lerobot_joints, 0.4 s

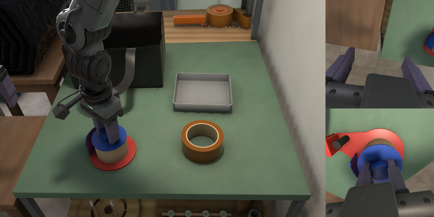R joints 89 36 -142 100 -37 -9 -172, 398 -275 851, 0 0 -100, -62 -79 0, 32. L joints 10 -7 -38 101 1 -113 37, 392 -28 971, 0 0 -100, 0 -100 0, 94. Torso joints 551. Camera -97 -463 1397, 73 7 -68, 4 -100 -6
{"right_j1.pos": 88.9, "right_j2.pos": 36.3, "right_j3.pos": -142.4, "right_j4.pos": 100.0, "right_j5.pos": -37.5, "right_j6.pos": -8.9, "right_j7.pos": -172.2, "right_grip.pos": 34, "left_j1.pos": 9.6, "left_j2.pos": -7.0, "left_j3.pos": -37.7, "left_j4.pos": 100.9, "left_j5.pos": 0.9, "left_j6.pos": -112.8, "left_j7.pos": 37.4, "left_grip.pos": 100, "t1.pos": 550.9}

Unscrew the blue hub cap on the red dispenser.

{"right_j1.pos": 90.6, "right_j2.pos": 34.4, "right_j3.pos": -145.9, "right_j4.pos": 100.1, "right_j5.pos": -34.8, "right_j6.pos": -7.9, "right_j7.pos": -173.0, "right_grip.pos": 49, "left_j1.pos": 9.6, "left_j2.pos": -7.0, "left_j3.pos": -37.6, "left_j4.pos": 100.9, "left_j5.pos": 0.9, "left_j6.pos": -112.8, "left_j7.pos": 37.3, "left_grip.pos": 100, "t1.pos": 550.8}
